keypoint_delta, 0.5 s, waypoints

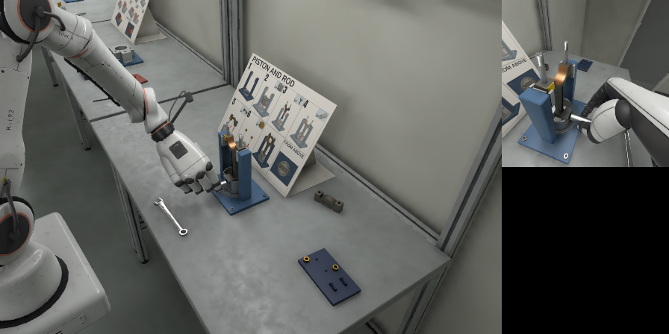R -102 722 837, 36 91 21, 51 0 -86, 0, tips 22 52 175, 22 83 177, 9 64 89, -14 61 80, -31 59 72. Base. Camera 778, 0 62 79, 100 0 0

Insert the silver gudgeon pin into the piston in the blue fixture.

R509499506503500497499500504t505535485i507463483m500500500r499500500l501500500
